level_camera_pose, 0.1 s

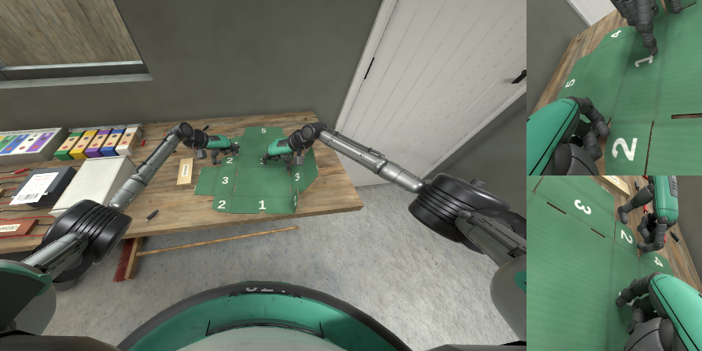R 52 518 456, 3 100 9, -94 0 34, 53, tips 15 2 124, 15 94 125, 6 44 72, -10 41 64, -21 40 58. L -149 533 504, 9 99 7, -82 11 -56, 32, tips 14 -14 108, 16 -79 108, 6 -44 74, -10 -40 66, -22 -39 60. Base. Head 1 50. Camera 534, 0 79 62, 100 0 0
R513629364503600509406500534053t500500500i500500500m500500500r500500500l500500500 L463633376509599507418511444032t500500500i500500500m500500500r500500500l500500500 B500500500 E500500

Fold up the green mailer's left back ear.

R514635364506600507406503534049t501502500i501496501m500500499 L464632377524596512421527445033t501500501
